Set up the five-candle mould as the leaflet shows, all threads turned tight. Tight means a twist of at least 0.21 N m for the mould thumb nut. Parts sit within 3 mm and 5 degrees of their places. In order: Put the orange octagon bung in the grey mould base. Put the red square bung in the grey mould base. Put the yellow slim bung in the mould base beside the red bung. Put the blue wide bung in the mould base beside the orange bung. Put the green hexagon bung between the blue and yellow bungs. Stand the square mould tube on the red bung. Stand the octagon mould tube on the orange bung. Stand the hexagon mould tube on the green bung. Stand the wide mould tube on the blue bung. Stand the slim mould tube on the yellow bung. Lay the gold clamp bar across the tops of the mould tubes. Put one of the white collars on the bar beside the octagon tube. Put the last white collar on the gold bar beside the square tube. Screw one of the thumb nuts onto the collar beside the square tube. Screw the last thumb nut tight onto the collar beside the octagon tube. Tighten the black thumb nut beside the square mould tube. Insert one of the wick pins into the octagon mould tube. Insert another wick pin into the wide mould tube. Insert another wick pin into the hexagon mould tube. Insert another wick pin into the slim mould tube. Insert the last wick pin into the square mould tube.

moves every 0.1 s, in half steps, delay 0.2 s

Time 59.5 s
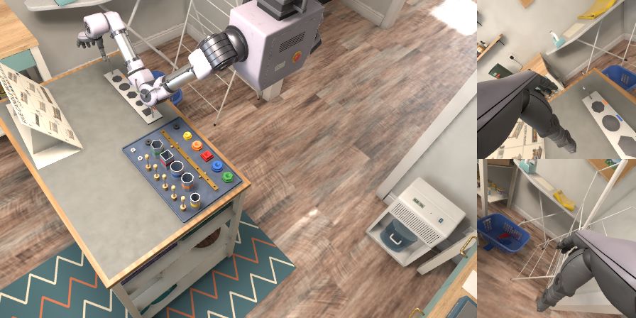C554 R543773680500600500434500575096t515488623i526605624m505606625r484606622l460602603e613763614 L373761567500600500566500425096t515512623i526395624m505394625r484394622l460398603e442755505

hold
R500494500 L500494500
R500480500e500482500 L500480500e500482500
R500464500e500464500 L500464500e500464500
R500458500e500456500 L498456500e500456500
R500460500e500458498 L500460500e500458500
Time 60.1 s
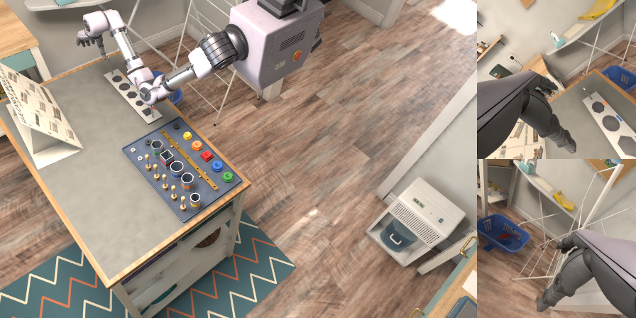C554 R543769680500600500434500575096t515488623i526605624m505606625r484606622l460602603e613762614 L373757567500600500566500425096t515512623i526395624m505394625r484394622l460398603e441754505

R500470500e500464496 L500468500e502466500
R500486500
hold
hold
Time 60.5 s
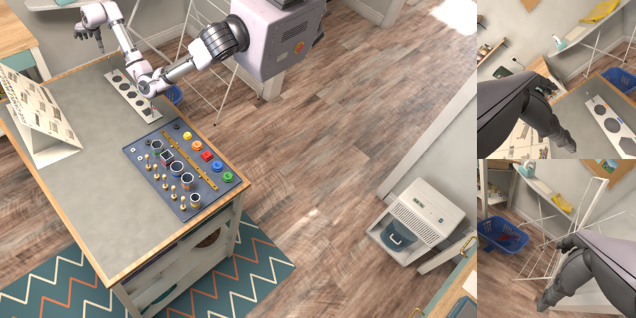C554 R543762680500600500434500575096t515488623i526605624m505606625r484606622l460602603e612753614 L373749567500600500566500425096t515512623i526395624m505394625r484394622l460398603e441745505

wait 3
Rr500499500
Rr502482501l501495503
Rr504452489l507468506
Rr505439461l512441488
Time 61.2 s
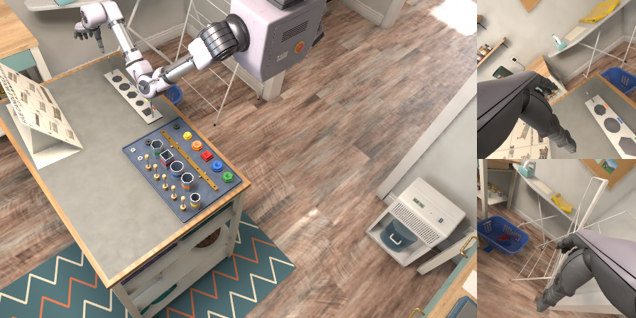C554 R543762680500600500434500575096t515488623i526605624m505606625r484606622l460602603e612753614 L373750567500600500566500425096t515512623i526395624m505394625r484394622l460398603e442744505

Rr503459450l511446461
Rr500485459l505473452
Rl500495470
Rl500500491
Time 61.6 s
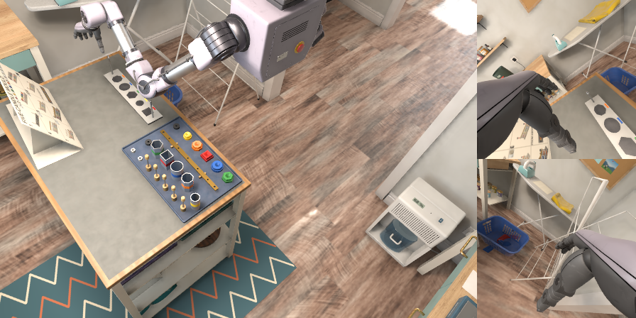C554 R543762680500600500434500575096t515488623i526605624m505606625r489541578l473537579e612753614 L373750566500600500566500425096t515512623i526395624m505394625r484394622l460398603e442744505

Rl500500498
B499500503
B498500509
B496501517
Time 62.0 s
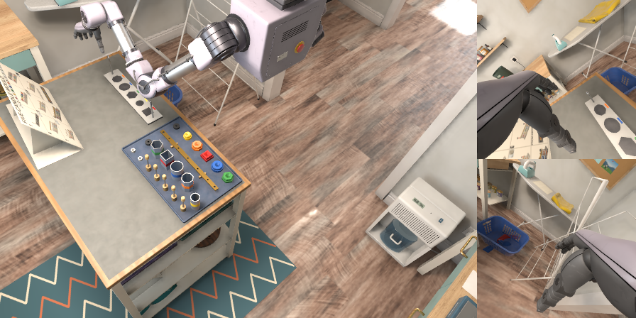C554 R543762680500600500434500575096t515488623i526605624m505606625r489540566l473537561e612753614 L373750566500600500566500425096t515512623i526395624m505394625r484394622l460398603e442744505

B495502524
B493502530
B491501537
B490502544
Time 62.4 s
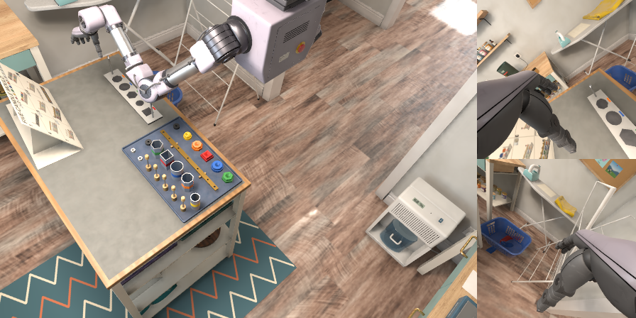C554 R535762678500600500430500571096t515488623i526605624m505606625r489540566l473537560e607753616 L372750554500600500570500429096t515512623i526395624m505394625r484394622l460398603e444744495

B489502549
B488502555
B486502561
B485503565
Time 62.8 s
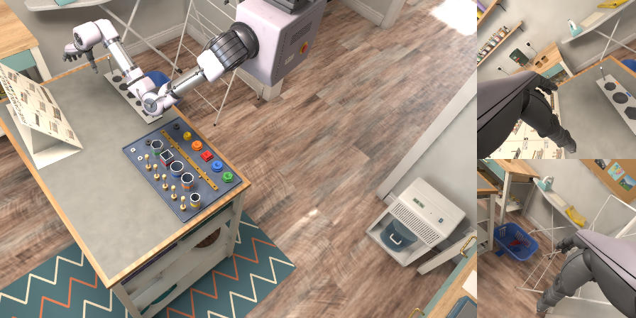C554 R519762672500600500422500562096t515488623i526605624m505606625r489540566l473537560e599753618 L372750530500600500578500438096t515512623i526395624m505394625r484394622l460398603e450744481

B484503569
B483503571
B482503576
B482503578
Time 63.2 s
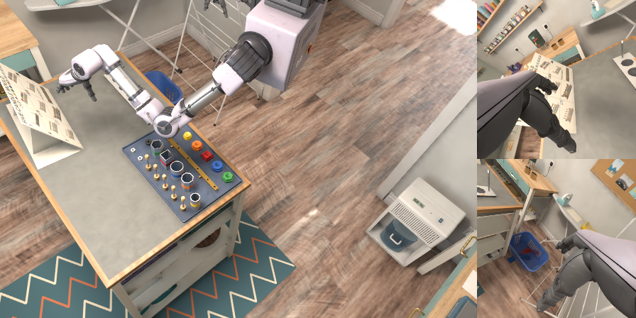C554 R495762657500600500411500546096t515488623i526605624m505606625r489540566l473537560e583753621 L378750489500600500589500454096t515512623i526395624m505394625r484394622l460398603e464744456

B482503582
B482503582
B481503583
B481503583
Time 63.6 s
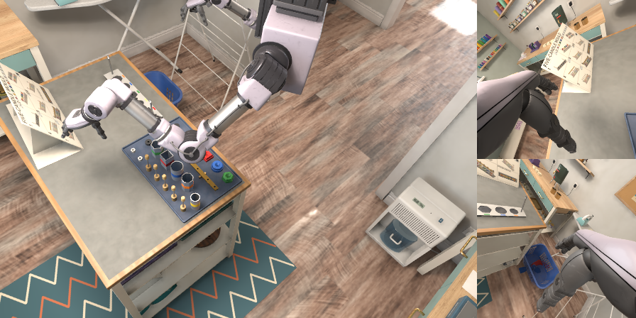C554 R469762633500600500403500523096t515488623i526605624m505606625r489540566l473537560e564753619 L396750442500600500597500477096t515512623i526395624m505394625r484394622l460398603e488744431

B481503581
B481503582
B482503579
B482503576
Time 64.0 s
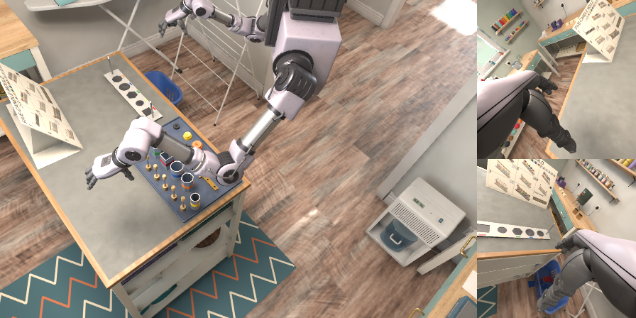C554 R449762602500600500400500498096t515488623i526605624m505606625r489540566l473537560e544753612 L427750398500600500600500502096t515512623i526395624m505394625r484394622l460398603e519744411

B483503572
B484503570
B485503566
B486502561
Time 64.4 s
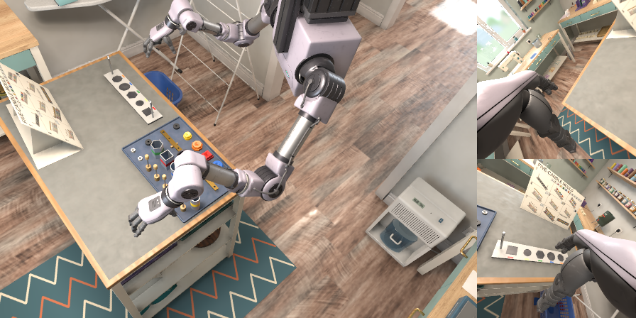C554 R439762569500600500403500474096t515488623i526605624m505606625r489540566l473537560e529753601 L466750366500600500597500526096t515512623i526395624m505394625r484394622l460398603e551744400

B487502558
B489502552
B490502545
B491502539
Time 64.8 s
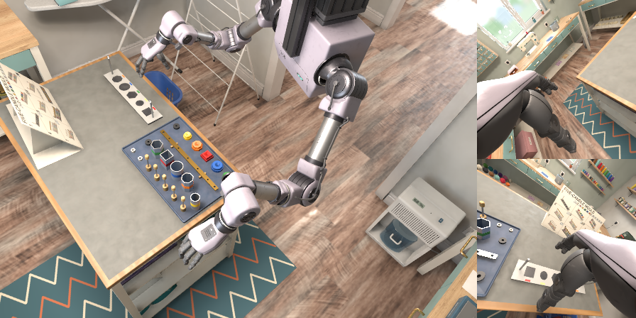C554 R436762541500600500410500456096t515488623i526605624m505606625r489540566l473537560e518753590 L501750348500600500590500544096t515512623i526395624m505394625r484394622l460398603e579744397

B492502532
B494501526
B496501520
B497501512
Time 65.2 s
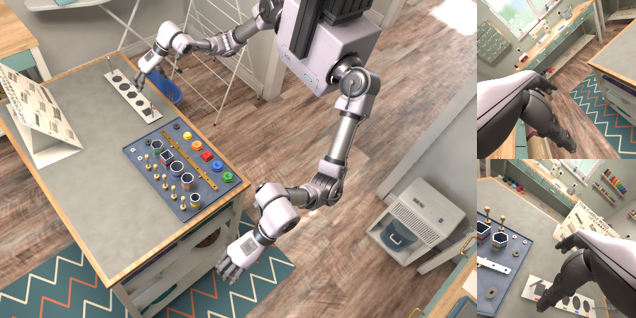C554 R437762523500600500416500445096t515488623i526605624m505606625r489540566l473537560e512753582 L526750339500600500584500555096t515512623i526395624m505394625r484394622l460398603e597744398

B499500505
hold
hold
hold
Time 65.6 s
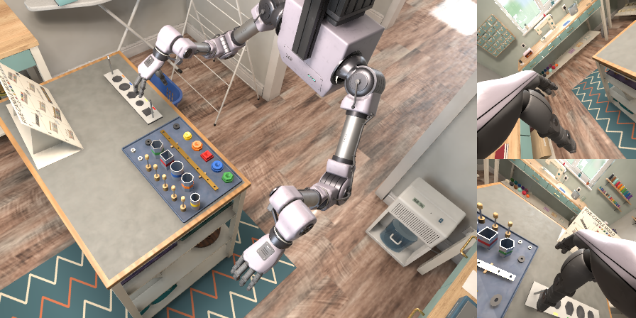C554 R438762517500600500419500442096t515488623i526605624m505606625r489540566l473537560e510753580 L534750337500600500581500558096t515512623i526395624m505394625r484394622l460398603e603744399

hold
hold
R524508487500486500500t500503501i500497501m500497500
R549516472500474500500t500506501i499494501m500493500
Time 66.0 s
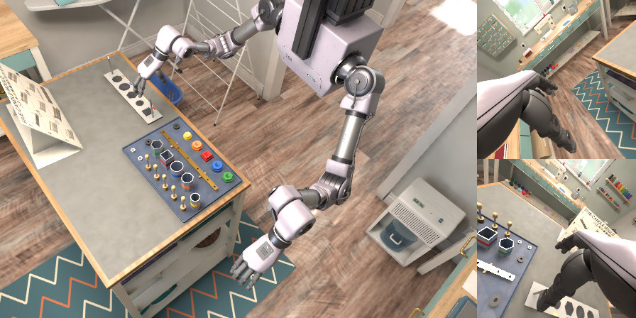C554 R438762518500600500419500442096t515488623i526605624m505606625r489540566l473537560e510753580 L534750337500600500581500558096t515512623i526395624m505394625r484394622l460398603e602744399

R563520464500468500500t500509501i499491501m500491500
R567520462500464500500t500510500i499491500m500490500
R569520462500462500500t500510500i499491500m500490500
R569522460500462498500t500510500i499490500m500489500
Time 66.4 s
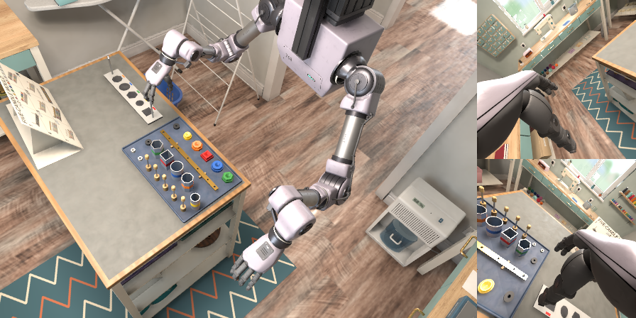C554 R448765512500600500431500427086t515496624i525597626m505598625r489540566l473537560e515756578 L534750337500600500581500558096t515512623i526395624m505394625r484394622l460398603e602744399

R567522460500464498500t500511500i499490500m500489500
R565520462500464500500t500506500i499491500m500495500
R567520462500464500500t500505500i500497500m500495500
R565520464500464498500t499500500m500499500
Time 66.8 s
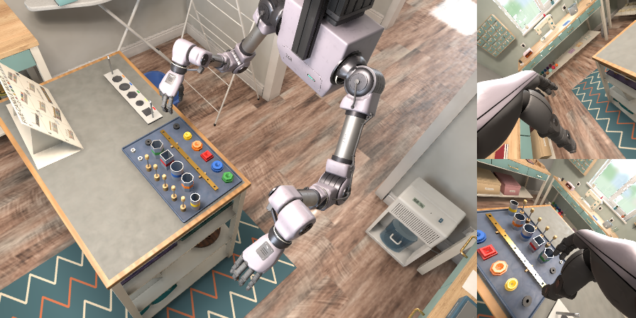C554 R463770503499600500455500411060t515509624i524584626m505584625r489540566l473537560e525763570 L534750337500600500581500558096t515512623i526395624m505394625r484394622l460398603e602744399

R567520462500464498500t500511499i500496499m500494499r500500498l500501498
R563520464500466498500t500501500i500499500m500499500r500500499l500500499
R549516470500474498500t500503500i500498500m500498500
R533510481500482500500t500498500i500501500r500500501l500500501
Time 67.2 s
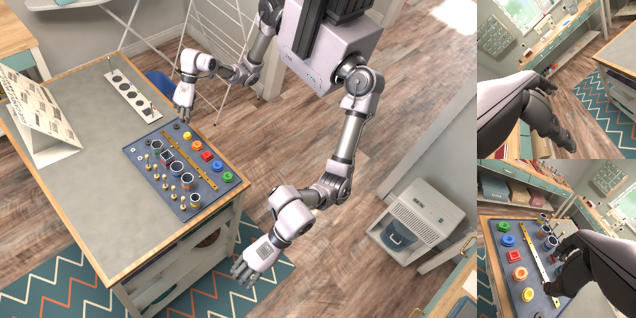C554 R478774495500600500480500402049t515515624i523580625m505580625r489540565l473538559e537768556 L534750337500600500581500558096t515512623i526395624m505394625r484394622l460398603e602744399

R520506489500488500500t500499500
R510504494
hold
R500500500i500499500m500501500
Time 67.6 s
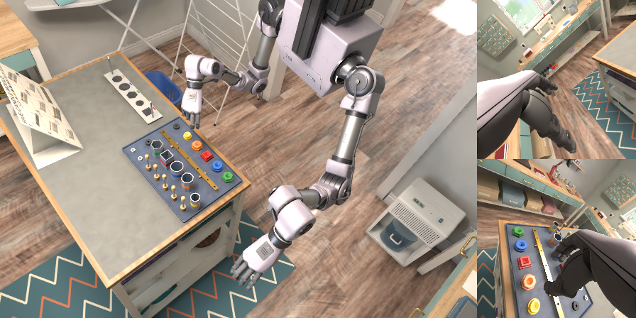C554 R485776491500600500493500400051t515514624i524580625m505579625r489540566l473538560e545770545 L534750337500600500581500558096t515512623i526395624m505394625r484394622l460398603e602744399

hold
hold
R502530498
R502562494
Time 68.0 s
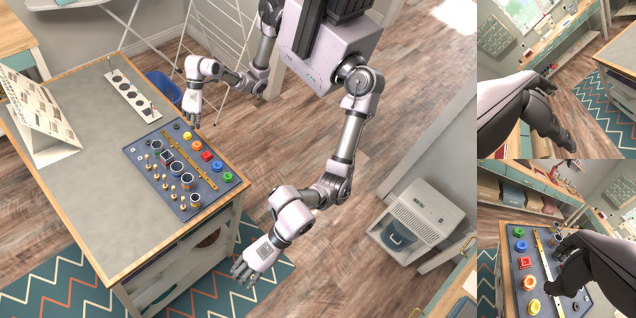C554 R485776491500600500493500400051t515514624i523580625m505580625r489540566l473538560e545770545 L534750337500600500581500558096t515512623i526395624m505394625r484394622l460398603e602744399

R502582494
R500590496
R502586500
R502576502
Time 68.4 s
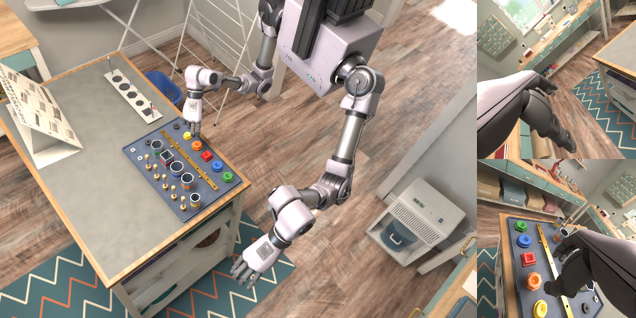C554 R485791490500600500493500400051t515514624i523580625m505580625r489540566l473538560e550770546 L534750337500600500581500558096t515512623i526395624m505394625r484394622l460398603e602744399

R500558500
R500536500
R500520500
R500512500
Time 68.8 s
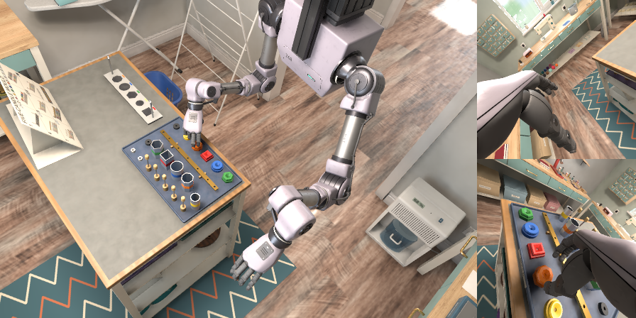C554 R485806490500600500493500400051t515514624i523580625m505580625r489540566l473538560e554770549 L534750337500600500581500558096t515512623i526395624m505394625r484394622l460398603e602744399

hold
hold
hold
R498516500498498500500
R498530500498496500500
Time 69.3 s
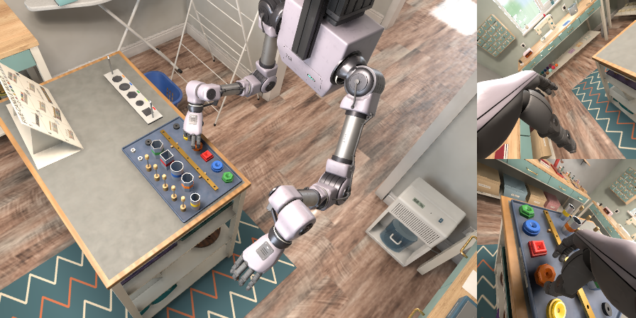C554 R485808490500600500493500400051t515514624i523580625m505580625r489540566l473538560e555770550 L534750337500600500581500558096t515512623i526395624m505394625r484394622l460398603e602744399

R498534502
R500528500
R502516500
hold
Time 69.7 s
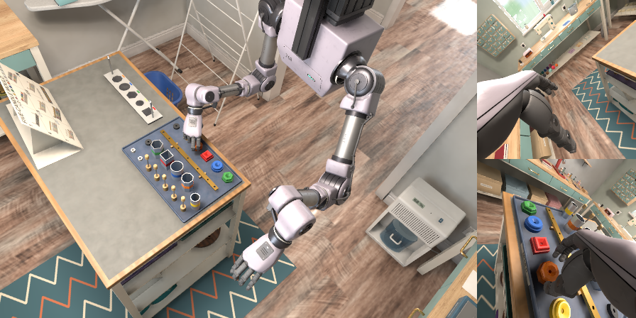C554 R485813490500600499495499400051t515514624i523580625m505580625r489540566l473538560e554770551 L534750337500600500581500558096t515512623i526395624m505394625r484394622l460398603e602744399

R500500500
Rt500502500i500498500m500498500
Rt500505500i500495500m500495500
hold
Rt500504500i500495500m500495500
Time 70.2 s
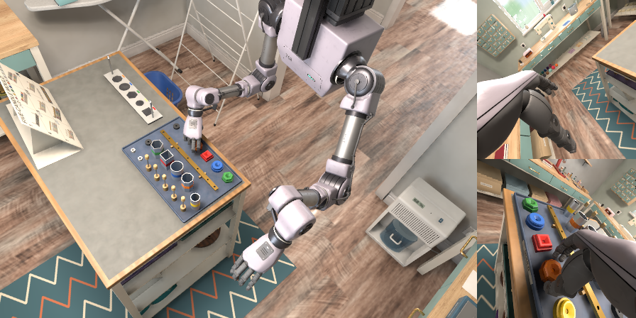C554 R485815490500600499495499400049t515515624i523578625m505579625r489540566l473538560e554770551 L534750337500600500581500558096t515512623i526395624m505394625r484394622l460398603e602744399

Rt500504500i500495500m500495500
Ri500495500m500495500
Rt500499500i500495500m500495500
Rt500501500i500499500m500499500
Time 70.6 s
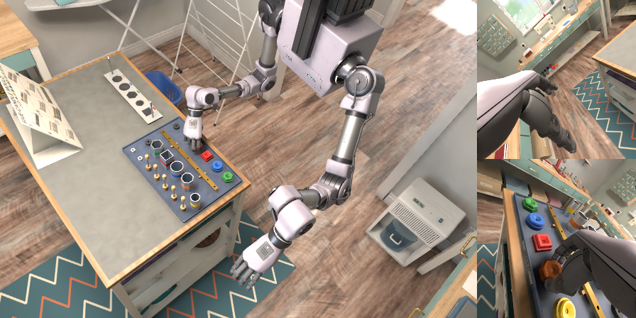C554 R485815490500600499495499400038t515519624i523572625m505572625r489540566l473538560e554770551 L534750337500600500581500558096t515512623i526395624m505394625r484394622l460398603e602744399

Rt501511498i500496499m500497499r500500499l500500499
Rt502522495i499492498m500493497r500500497l500500497
Rt502528493i499488497m500489496
Rt502526493r500500497l500500497
Ri499486497m500487496r500500497l500500498
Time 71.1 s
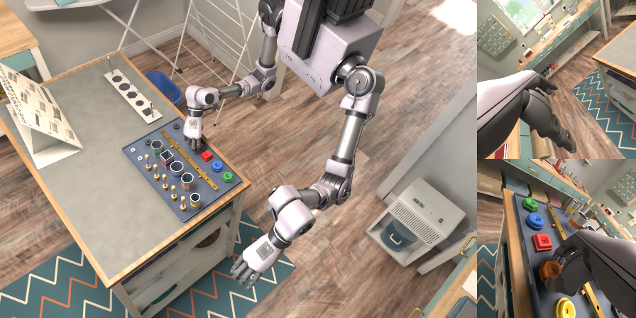C554 R485815490500600499495499400036t515520624i523571625m505571625r489540565l473538558e554770551 L534750337500600500581500558096t515512623i526395624m505394625r484394622l460398603e602744399

Rr500500497l500500498
Rr500500497l500500498
R500496500
R500472500t503526493r500501497l500501498
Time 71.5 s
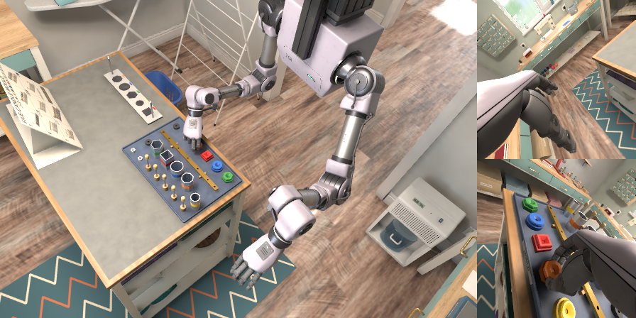C554 R485815490500600499495499400035t514521624i523571626m505571625r489540560l473538555e554770551 L534750337500600500581500558096t515512623i526395624m505394625r484394622l460398603e602744399

R500442500
R498414500
R498400500r500501499l500501498
R494392504500502498500
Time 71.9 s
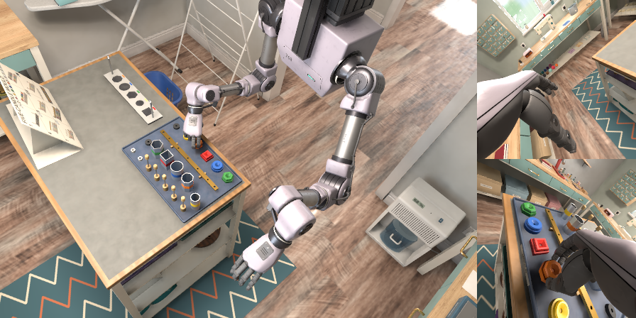C554 R485808490500600499495499400035t514521624i523571626m505571625r488541557l473539553e554770551 L534750337500600500581500558096t515512623i526395624m505394625r484394622l460398603e602744399

R490400510502508498500
R475426525502520500500t504526493r500501499l500501499
R459456537500530500500
R452480548500536498500
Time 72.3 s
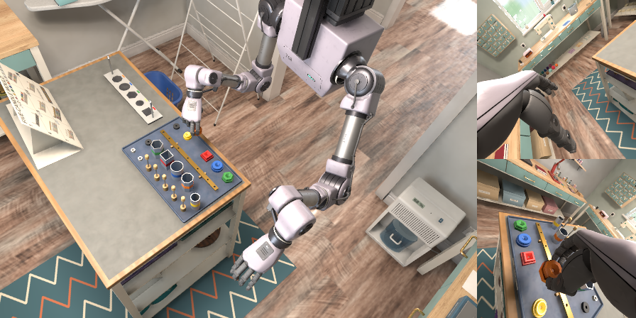C554 R484786491500600500492500400035t514521624i523571626m505571625r488542556l472539551e548770549 L534750337500600500581500558096t515512623i526395624m505394625r484394622l460398603e602744399

R452494548500536498500
R452500548500536500500
R452502548500538502500
R452500548500538502500
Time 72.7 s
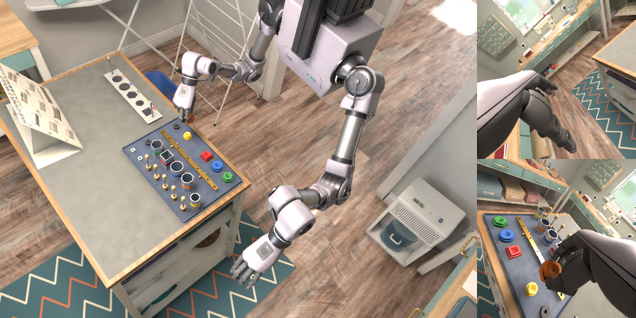C554 R474780500501600500467500406035t515521624i523571626m505571625r488543556l472540550e539768565 L534750337500600500581500558096t515512623i526395624m505394625r484394622l460398603e602744399

R454500548500536500500
R452500548500538500500
R452502548500538500500
R452502548500536502500
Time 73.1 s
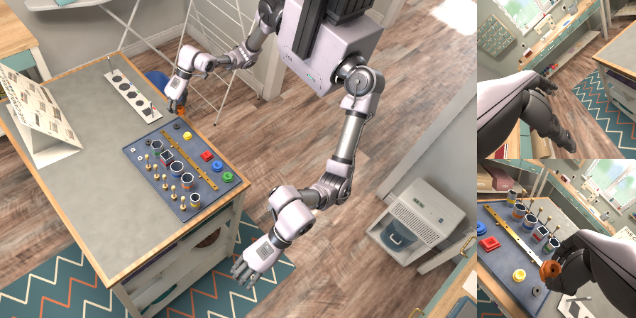C554 R463780511501600500442500419035t515521624i523571626m505571625r488543556l472540550e533762580 L534750337500600500581500558096t515512623i526395624m505394625r484394622l460398603e602744399

R452500548500538502500
R454500548500538500500
R454500548500536500500
R452500548502536500500
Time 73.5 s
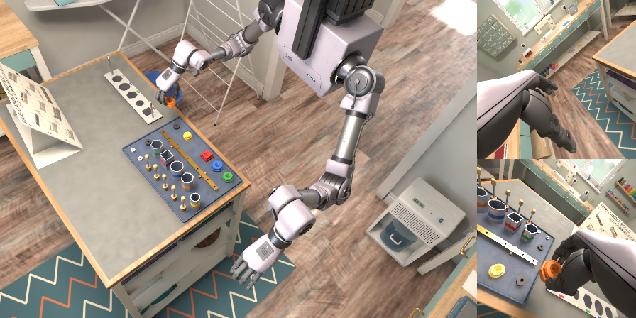C554 R451780523500600499418500442035t515521624i523571626m505571625r488543556l472540550e527754592 L534750337500600500581500558096t515512623i526395624m505394625r484394622l460398603e602744399

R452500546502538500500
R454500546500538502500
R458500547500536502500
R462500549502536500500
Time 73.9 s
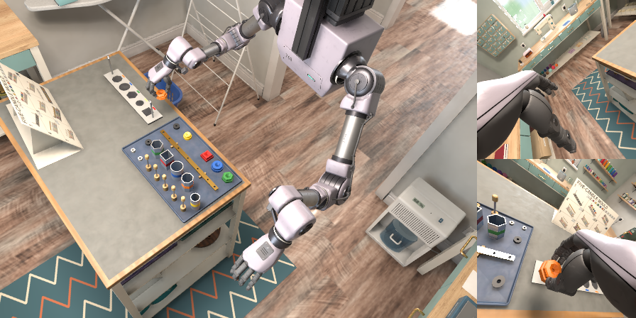C554 R441780532501600499407501464035t515521624i523571626m505571625r488543556l472540550e523751595 L534750337500600500581500558096t515512623i526395624m505394625r484394622l460398603e602744399

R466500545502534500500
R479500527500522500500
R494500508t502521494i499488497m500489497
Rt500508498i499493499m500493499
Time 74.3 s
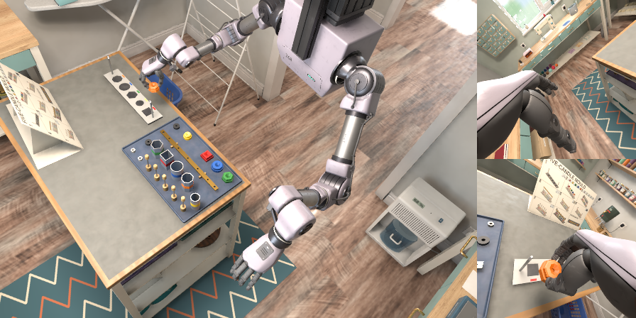C554 R433780543500600500400500491024t516528623i522567625m505567624r488543556l472540550e519747597 L534750337500600500581500558096t515512623i526395624m505394625r484394622l460398603e602744399

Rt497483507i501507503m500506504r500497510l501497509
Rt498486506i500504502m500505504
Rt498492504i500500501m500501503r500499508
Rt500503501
